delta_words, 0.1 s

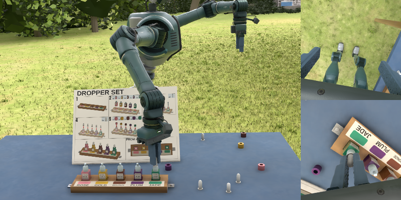R -7 523 1203, 1 100 0, -71 0 -70, 10. L 443 262 1975, 0 100 0, -8 0 -100, 110. Base. Camera 612, -1 25 97, 100 4 0

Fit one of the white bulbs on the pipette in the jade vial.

R down 2 tipaway 0 open 13 L right 0 B500500500
